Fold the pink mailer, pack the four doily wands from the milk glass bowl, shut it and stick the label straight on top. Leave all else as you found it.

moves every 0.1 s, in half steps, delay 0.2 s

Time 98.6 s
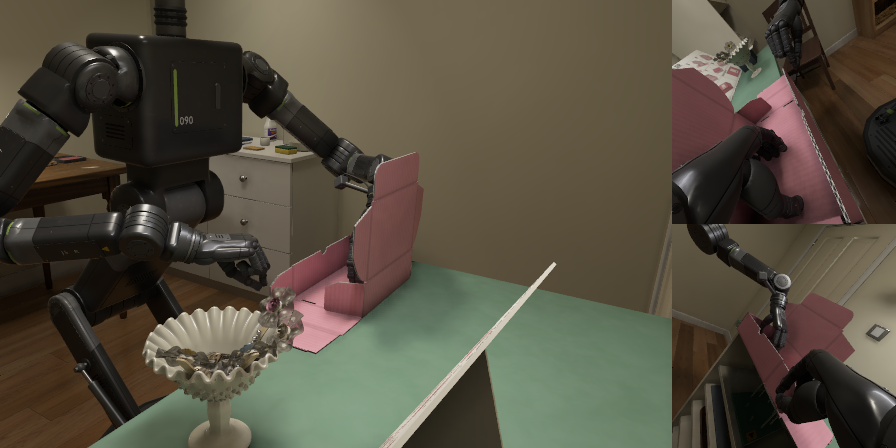C517 R465596467547586517581450529000t514542623i518554626m507544568r490542561l478540555e345570448 L512603501500600499537501593065t515493624i521413625m503413625r488412621l472411609e504561597

R565494472492472519500 Lm500494501
R569492487491470520500
R571492502490468518500 Lt500502500m500493501
R566492521489468516500
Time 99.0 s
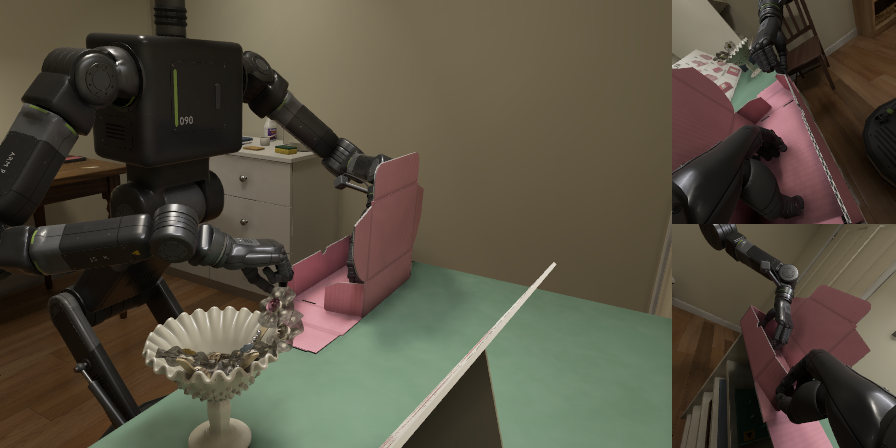C517 R475596462536591519580459543000t514542623i518553625m507544568r490542561l478540555e360571438 L513603501500600499537501593066t515494624i521413625m504413625r488412621l472411609e504561597

R562494533489466516500 Lm500493501
R549496547489466513500
R537498554488468512500
R520498565488470512500
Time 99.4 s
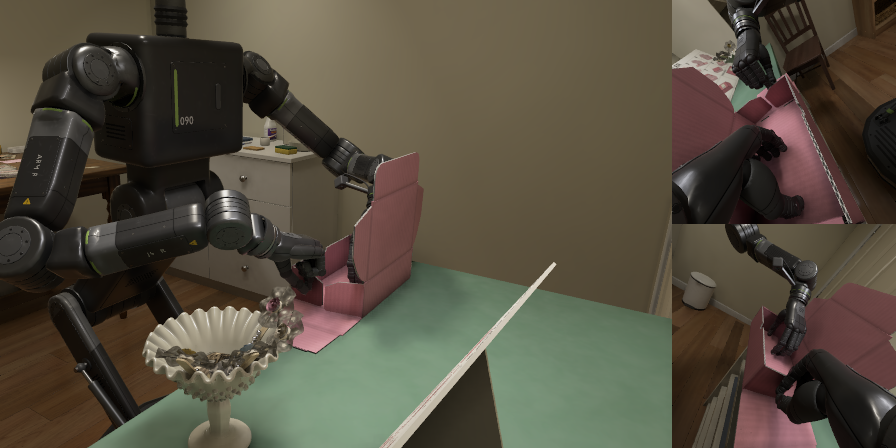C517 R486596466521596518573472563000t514542623i518553625m507544568r490542561l478540555e383571432 L513603501500600499537501593066t515494624i521413625m504413625r488412621l472411609e504561597

R509498562487472510500
R502498543491480508500 Lm500493501
R500500519
Ri500498499 Lt499503500m500493501
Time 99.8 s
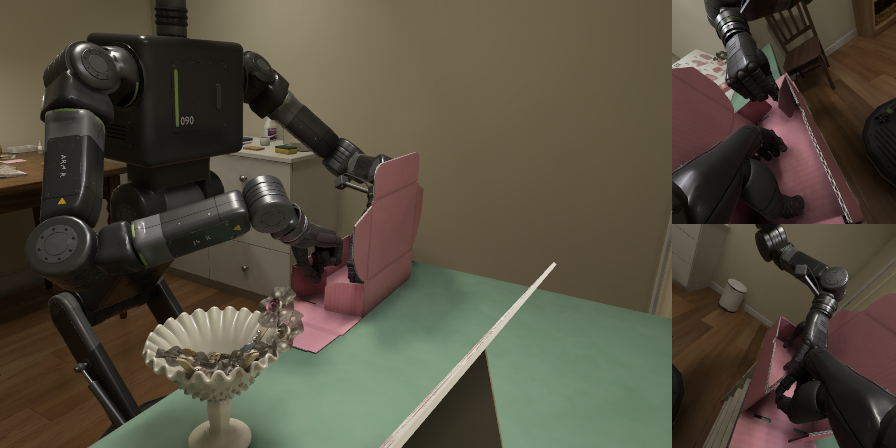C517 R490595477511598514560482578000t514542623i518553625m507544568r490542561l478540555e398571433 L513603501500600499537501593066t515493624i521413625m504413625r488412621l472411609e504561597

hold
hold
R497500511498496501500i500498500
R495500515497494502500
